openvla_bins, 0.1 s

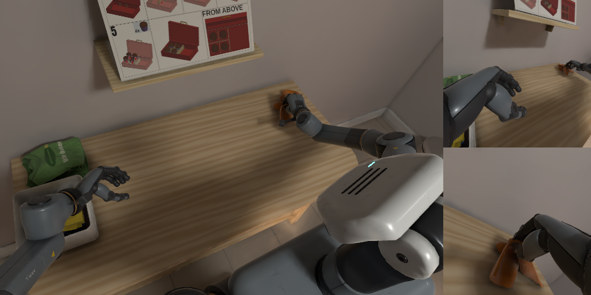R 281 -178 1288, -13 7 99, 2 -100 8, 0, tips 19 46 120, 25 60 125, 6 57 125, -13 51 121. L -268 109 806, 61 30 73, 25 80 -54, 35, tips 16 -21 124, 26 -73 125, 6 -73 125, -15 -73 121. Base. Camera 1757, 10 -58 -81

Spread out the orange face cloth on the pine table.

128 128 122 127 127 127 0 128 128 128 128 128 128 128 128 128 128 128 128 128 128 128 128 128 128 94 128 128 128 128 128 128 128 128 128 128 128 128 128 128 128
